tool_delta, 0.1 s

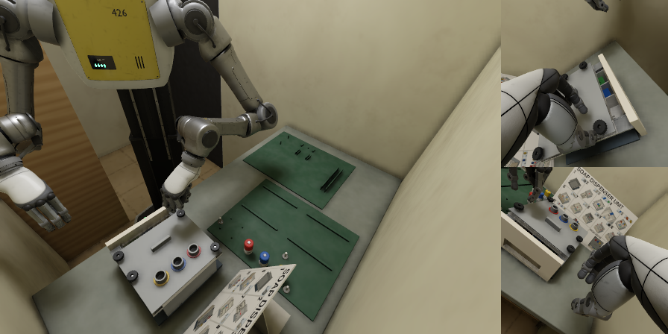R -477 538 365, 7 100 -5, 81 -9 -58, 33, tips 15 26 135, 25 75 135, 6 76 135, -11 76 131. L -183 575 449, 0 100 1, 56 -1 83, 18, tips 15 -28 134, 16 -76 136, 7 -47 71, -11 -45 64. Base. Camera 752, 4 67 74, 100 -6 0

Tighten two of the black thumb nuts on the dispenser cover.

R500500500500500500501t500500500i500500500m500500500 L500500494500500500502t499502500i500501500m499500507r500501506 B500500500
